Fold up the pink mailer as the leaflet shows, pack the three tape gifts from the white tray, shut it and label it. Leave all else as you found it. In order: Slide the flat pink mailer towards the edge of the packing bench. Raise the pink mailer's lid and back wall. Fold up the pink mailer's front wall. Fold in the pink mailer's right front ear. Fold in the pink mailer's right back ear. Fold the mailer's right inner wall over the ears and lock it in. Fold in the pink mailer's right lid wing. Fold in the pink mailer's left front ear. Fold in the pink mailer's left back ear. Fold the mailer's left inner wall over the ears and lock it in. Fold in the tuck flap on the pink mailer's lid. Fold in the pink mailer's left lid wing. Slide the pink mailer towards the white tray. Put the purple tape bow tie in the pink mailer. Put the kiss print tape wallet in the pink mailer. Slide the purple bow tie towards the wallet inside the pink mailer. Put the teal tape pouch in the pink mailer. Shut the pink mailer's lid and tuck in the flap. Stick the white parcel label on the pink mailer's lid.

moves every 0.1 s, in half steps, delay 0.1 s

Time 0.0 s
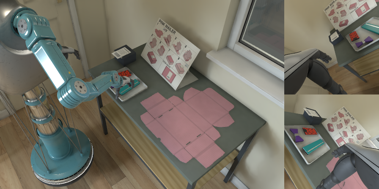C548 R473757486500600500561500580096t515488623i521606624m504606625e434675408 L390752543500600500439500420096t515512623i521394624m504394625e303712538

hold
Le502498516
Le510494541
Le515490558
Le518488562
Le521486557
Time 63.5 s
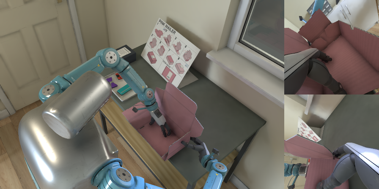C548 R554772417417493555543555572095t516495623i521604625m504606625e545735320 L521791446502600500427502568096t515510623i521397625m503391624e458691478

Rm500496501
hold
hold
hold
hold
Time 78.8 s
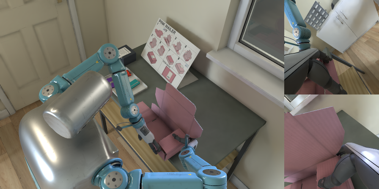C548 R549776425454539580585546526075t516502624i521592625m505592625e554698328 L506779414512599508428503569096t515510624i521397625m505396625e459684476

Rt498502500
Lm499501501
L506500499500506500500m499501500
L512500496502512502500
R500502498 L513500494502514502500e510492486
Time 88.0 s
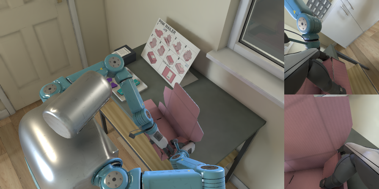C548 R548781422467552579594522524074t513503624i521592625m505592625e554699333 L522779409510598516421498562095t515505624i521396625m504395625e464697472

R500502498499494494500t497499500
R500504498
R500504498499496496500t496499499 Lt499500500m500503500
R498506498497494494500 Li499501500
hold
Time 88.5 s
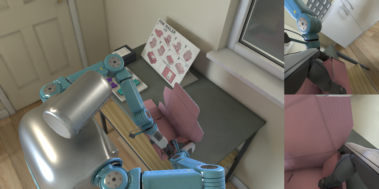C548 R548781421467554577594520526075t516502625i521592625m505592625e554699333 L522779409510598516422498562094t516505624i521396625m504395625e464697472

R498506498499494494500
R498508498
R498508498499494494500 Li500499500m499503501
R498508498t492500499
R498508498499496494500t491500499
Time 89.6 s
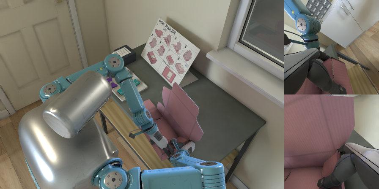C548 R547782422466558574594518529076t518501625i521592625m505592625e554697335 L522779409510598516422498562094t516505624i521396625m504396626e464697472

Rt488501499
Rt488501499
Lt497500500m500504500
Rt487501499
R499508496i502499500 Li499502501
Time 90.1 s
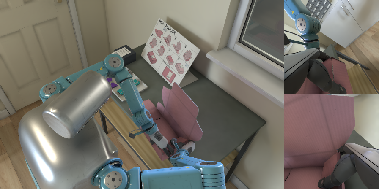C548 R547782422466558574594518529076t516501624i521592626m505592625e554697335 L522779409510598516421498562094t516505624i522396625m504396625e464697472

Rt487502499
hold
Rt488502499
Lt498500500
Ri501499499 Li500501500
Rt489503498
Lm500503500
hold
Rt489501499 Lm499502500
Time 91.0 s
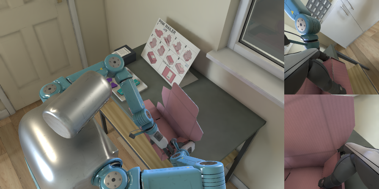C548 R547782422466558574594518528074t516503624i522591625m505592625e554697335 L522779409510598516421498562093t515505624i521397625m504397625e464697471

Ri500500501
Li499500500
Rt490500499 Lt499500500m500501501
Ri501500500
Ri501500500
hold
L499502504502500500500m500502500
L498498502508502499500
Rt491500500 L498494500516502498500i501500500e508498489
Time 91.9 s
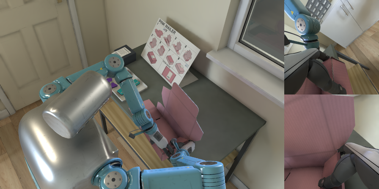C548 R547782422467558574594518528075t516502624i521592625m505592625e554697335 L522779409510598517422497562094t516505624i521396625m504396626e464697472

L497490496521504495500i500501500e510504486
L497488494523506494500e512498484
L497488494523506494500m500503500e517488477
L497488494523506494500i500499499
L497488494523506494500
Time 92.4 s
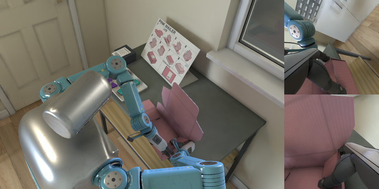C548 R547782422466558574594518529076t516501625i521592625m505592625e554697335 L521777409515593534424489564093t516505624i521398626m504396625e468696467

Rt491501499 L497488494522506497500e514492476
L502492500512510500500i501497498e502506498
Rt492502499 L505496507499516508500t500503500i501496498e490506516
L508500513492520513500t500504500i501495498m500501500e485494523
L510500515488522514500t500504500i500495498e485488521
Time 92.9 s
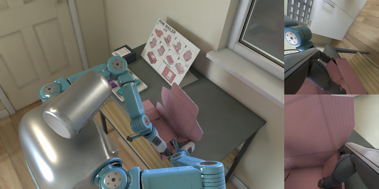C548 R547782422466558574594518529076t516501624i521592625m505592625e554697335 L521774409519588544430481568093t515506624i521399626m504397625e469695464

L510500515486522514500i500496498
L513500516484522515500i499495497m499500500e485498521
Ri501500500 L512502514486518514500e487516520
L510502513490514512500i499496498m500499500e490518516
L505502507495508505500i499497498
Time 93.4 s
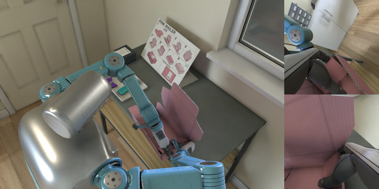C548 R547782422466558574594518529075t517502624i521592625m505592625e554697335 L524774411514594530447482583096t515510624i521395624m504397625e466694470

L503502506498504502500i500497498
Rt492501500 Li500497498
hold
L500502500500498500500t500496501i500498499m500503500
Rt493501499 L502504500500500498500t500493500i500501500m500505500
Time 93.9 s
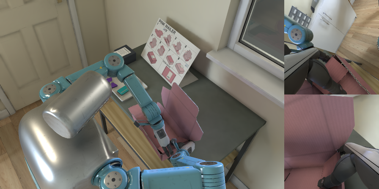C548 R547782422466558574594518529076t517501625i521592625m505592625e554697335 L524774412513596527451483586096t515510624i521393624m504396625e465695471

L504506497497502496500m500505500
L506508497497504496500t500496500m500499500
Ri500500499 L506510497497504496500t500495500i500499500m500498500
L504510497497504496500t500494500
L503508495497504496500
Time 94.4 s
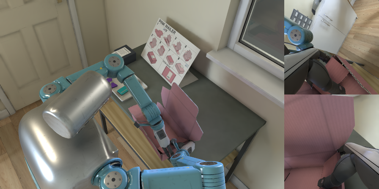C548 R547782422466558574594518529075t517501624i521591625m505592625e554697335 L525776411517596524453486587089t515501624i521396625m504398625e465697471

L505508495499504494500t500495500
Ri501501501 L505508495499506494500t500494500
L503506493497504496500t500493500
L505506495498504498500t500493500
Rt494502500 L505506495498504498500t500492500
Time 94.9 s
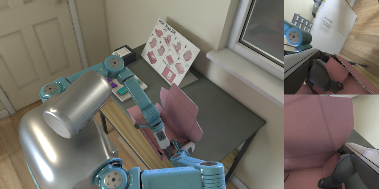C548 R547782421466558574594518530077t517501624i521593625m505592625e554697335 L527777410521595522456490589080t515491624i521395624m504398625e465699471

R500506498504498497500 L503508495t500492500
L503508495496502499500t500493500
L503506495496504499500t500494500
Rt494502500i501499500 L504506497t500495500
L503506495498502500500
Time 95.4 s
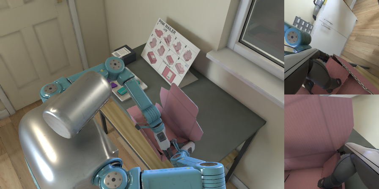C548 R547782421465558574594518530076t517501624i521592625m505592625e554697334 L527779409523596519459492591071t515482624i521395624m504398625e465701471

Rt494503500 L505508495498504498500t500497500
L505508495498504498500
L503508495t500499500
L503506495496500499500t500501499i500504501m500501500
L503508495t501497499i500507502m500503500
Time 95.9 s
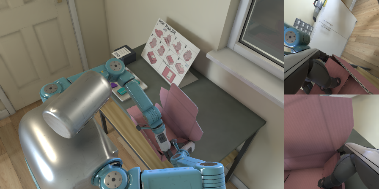C548 R547782421465558574594518530075t517502624i521592625m505592625e554697334 L528781407524596516461494592068t515479624i521395624m504398625e465703470

Rt495502500i500499500 L503508495496500499500
L503510493
L503510495496498499500t501496500
Ri500501500 L503510495495498497500m500501501
Ri500501500 L503508495493498497500
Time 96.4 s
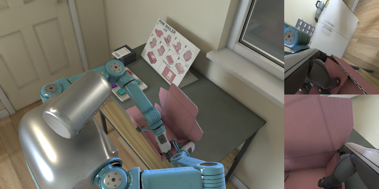C548 R547782421465558574594518530075t517502624i521591625m505592625e554697334 L529783406526596513460498592062t515478624i521402626m504401625e465706471

L503510495493500497500m500501500
Rt496501500 L503512495493498495500
L503512495493498495500
Ri501500500 L503512495491498495500
L503514495491498497500
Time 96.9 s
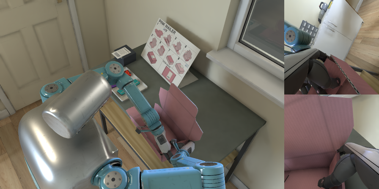C548 R547782421465558574594518530075t517502624i521592625m505592625e554697334 L530784405529595508459505591062t514479624i521402626m504402625e463709472

L503514495493498497500
hold
Lt502495500
Ri501500500
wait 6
Ri501501500
hold
hold
hold
Ri501500500
hold
Rt495501500i501499500
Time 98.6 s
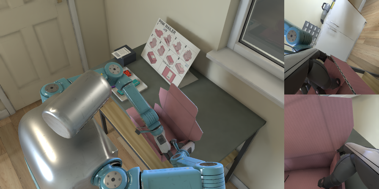C548 R547782421465558574594518530076t517501625i521592625m505592625e554697334 L530784405531595506458508590063t513480624i521402626m504402625e462711473

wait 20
Rt496502500
hold
Ri500500501
hold
Lt501504501i500499500m500509500
Li501509502
R502506500 Lt501505501i503509502m498504502
Ri501500499 L502506500t502489500i503509502m498504502
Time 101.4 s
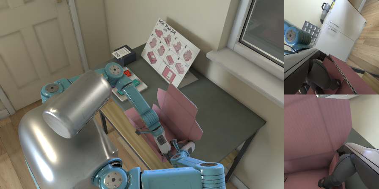C548 R547782421465558574594517530075t517502625i521592626m505592625e554697334 L530785404531595506458508590062t513484624i522405627m504409625e462712472

Li501509501m499504502
Li500509501m500504502
Li499509501m500504502
Ri500501500 Li500509500m500505501
Li500509500m500506500
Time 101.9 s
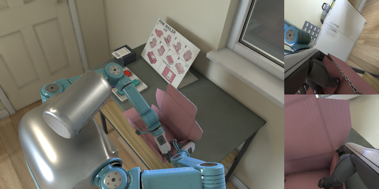C548 R547782421465558574594517531075t516502624i522592625m505592625e554697334 L530785404531595505458509590049t514479625i524417629m503414629e462712472

Ri499500500 Li500507500m500507500
Ri499500500 Lt502492499i500502500m500506500
Lm500506500
Lt501492499m500506500
L500502500498502500500t501499499i497524496m501514496
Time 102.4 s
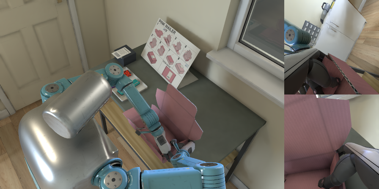C548 R547782421466558574594517531076t516502624i521592625m505592625e554697334 L530785404531595506457508590041t514479625i524422629m503423629e462712472

L500500498498502502500m501514496
Ri500499500 L500498498499500504500i498520496m501512497
L498498498501500506500t501498499i499511497m501507499
Lt502490498i499514496m501501499
Rt496502500 L500498498500496500500t503478496i499519494m500503498
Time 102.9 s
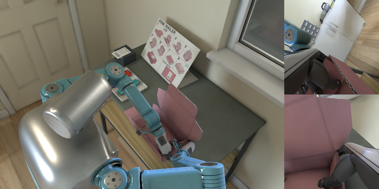C548 R547782421466558574594517530076t516501624i521592625m505592625e554697334 L530785404527596506458506590032t513484625i522436628m504437626e464711471

Ri501500500 L502500498500494498500t504468492i498525490m500506496e500504500
L501500496499492496500t504469491i498526489m500508496e498506500
L501500496499492496500t504471491i498527489m501509497
L503498495499492496500
L501500496497494496500m500507498
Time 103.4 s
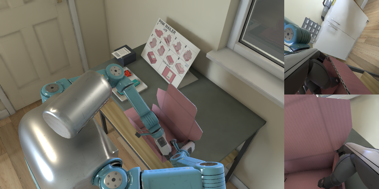C548 R547782421466558574594517530075t516501624i521591625m505592625e554697335 L531785403529595508452508588022t513478624i523440627m504440624e463712471

L499502496495494495500t504471491i496523490
L499504494495494495500
L501504494495494495500
L504504497497494496500
hold
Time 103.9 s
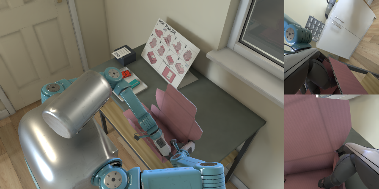C548 R547782421466558574594517530075t516502624i521591625m505592625e554697334 L531786402533594507447512584021t511478624i519442626m504441624e460719472

Ri500501500 L504502499498500498500
hold
Lt508471491i501522491m501505498
hold
Ri499500500
L502504498
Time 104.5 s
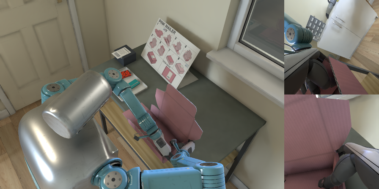C548 R547782421465558574594517531076t516502624i521592625m505592625e554697334 L531786402534594507447513584021t512478624i521442627m504441624e460720472

hold
R502506498504500501500
R501502496507500503500
R501500496507500505500i501500500
R503498493507498507500 Lt508471491
R503496495507498507500
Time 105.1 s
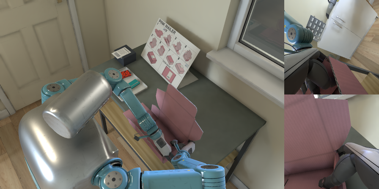C548 R547782421464556575593519531075t515502625i521592625m505592625e554698332 L531786402534594506447513584021t512478624i521442627m504441624e460720472

R503494495507500507500
R503494495507498509500
R503492493507498509500i500499500
R503492495507498507500t499500500
R501492496507498507500
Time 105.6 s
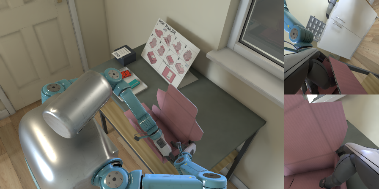C548 R547780420459549577591524534074t513503625i521592625m505592625e554701326 L531786402534594506447513584021t512477624i521442627m504440624e460720472

R500494498505498509500t500499500
R499494496505498509500t502499500
R502494498
Rm499498500
Lt509471491
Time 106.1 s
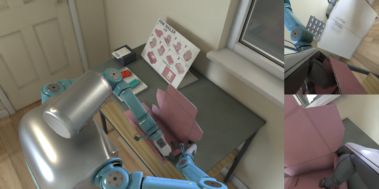C548 R547778419455543578589528536075t514502625i521591625m505593625e554703321 L531786401534594506447513584021t512477624i521442627m504440624e460720472

R500500500
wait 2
Rm500498499 Lt504493502i498522491
R500500500500500502500m500497499 Lt504491502
Lt504490501i497521491
Rm501498500 Lt503485499i494516492m500502499
Lt503484499i492516492
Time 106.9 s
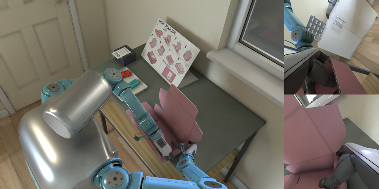C548 R547778419454542578589529536075t515502625i521591625m504592625e554703321 L531785401534594506447513584022t513483626i527447626m505443623e460720472

Ri500501500
Lt504485500m500501500
R500500500m500498501
hold
hold
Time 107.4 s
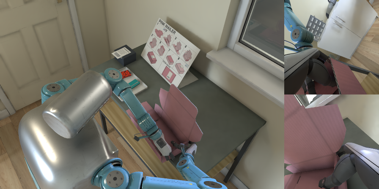C548 R547778419454542579589529536075t515502625i521592625m504592625e554703321 L531785401534594507446513583023t513483627i525447625m504443624e460720472

Rm500497500
Ri500499500
hold
R502500498507498507500
R506498497514496514500
R507498493519496517500
R509496493521496519500
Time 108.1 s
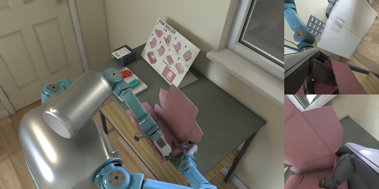C548 R548777418450533580586532540075t515502625i521592625m504592625e553708316 L531785401534594507446513583023t513483628i525447625m504443624e460720472

R513498490519498517500
R515502490517500516500
R511502492517496516500
R509500495516488512500
R509500495511478508500
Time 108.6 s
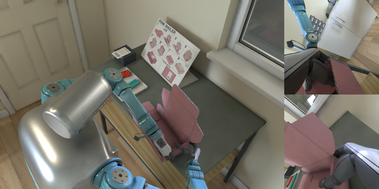C548 R551776416444512582579537548074t515502625i521592625m504591626e548720308 L531785401534594507447513584022t512483627i525447625m504443624e460720472

R511500494509472505500
R511502494506470499500m500500499
R511502494504468497500
R509502495503470495500
R505504495506480487500
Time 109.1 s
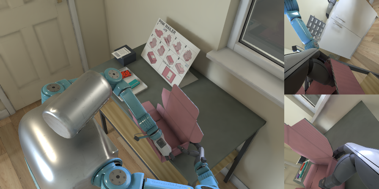C548 R553776414424507565563534570074t515502625i521592625m504591625e552714321 L531785401534594507447513584022t512483627i525447625m504443624e460720472

R502508498509490480500m500500501
R500510498512496476500
R500510500512498474500m500501501
R500508500512500474500
R498510498512500476500
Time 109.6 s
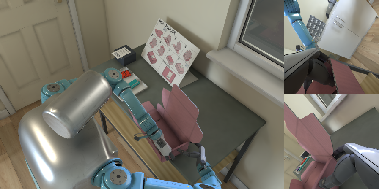C548 R553778413422517560562514577075t515502625i521592625m504592626e552717323 L531785401534594507447513584022t512483627i525447625m504443624e460720472

R498510498510500476500
R498508500509500478500
R498506500507502483500
R498504500504504487500
R498504502502504490500
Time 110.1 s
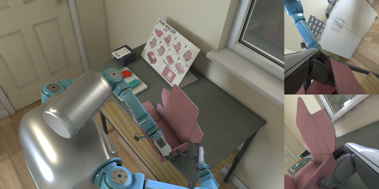C548 R552780413427526563564495577075t515502625i521592625m504592626e551720321 L531785401534594507447513584022t512483627i525447625m504443624e460720472

R498504502502504490500
hold
hold
hold
R498502502t500494500i500506501m500506500 L500508502503508504500t503493500i497508497m500501500
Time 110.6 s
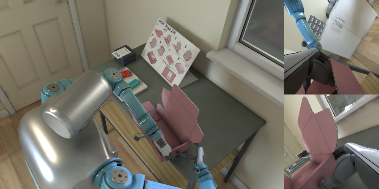C548 R552781413429529564565491575075t515502624i521592625m504592626e550721319 L531785401534594507447513584022t512483627i525447625m504443624e460720472

R496502501t500492500i500508500 L498508502509516509500t500501500i500501500m500501500
R494502501t500491500 L499508504514520512500i500499500m500499500
R494500501i500501499 L499506504514524514500t503520498i496504499m500498501e531448475
Rt500499500 L494504503512530510500t503514499i495506498m500499501
R500500500t500503500i500499500 L490502500507534509500t503508499m500501500e510490488
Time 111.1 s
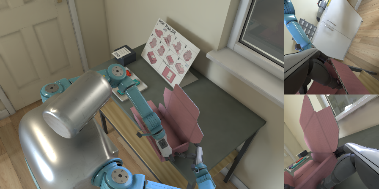C548 R551781413429529564565491575091t515492624i521599625m504598626e550721319 L531786402528595512458501591030t512489627i525445626m504443624e466710468

L490500500505536507500t500497500
L490498498505538505500
L490496498505540505500t497496500
L488498498505540505500t496498500
L488500498505540505500t496500499
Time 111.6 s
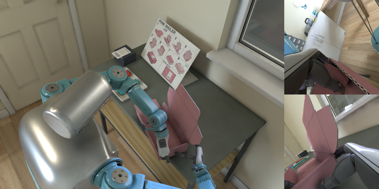C548 R551781413430529565565491575088t515495624i521598625m504598626e550721319 L528786401524597508493493600037t515498626i521449625m504444624e467712466

L488500500507538503500t497502499
L488500500507538503500t498501500i500501500
L488498502507538503500t499502500m500500501
L488500502504538501500t500501500
L492500503504536501500t500499500e505514483
